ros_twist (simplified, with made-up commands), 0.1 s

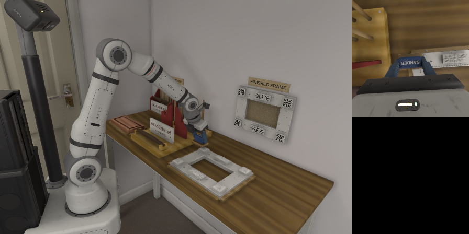R 576 164 76, 37 18 -91, 43 -90 0, 55. Base. Camera 184 -736 564, 26 89 -36, 96 -28 2

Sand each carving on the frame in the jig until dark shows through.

twist: {linear: {x: 0.030, y: -0.063, z: -0.058}, angular: {x: 0.00, y: 0.00, z: 0.00}}
gripper: {position: 0.045}
cmd_vel: {linear: {x: 0.000, y: 0.000}, angular: {z: 0.00}}
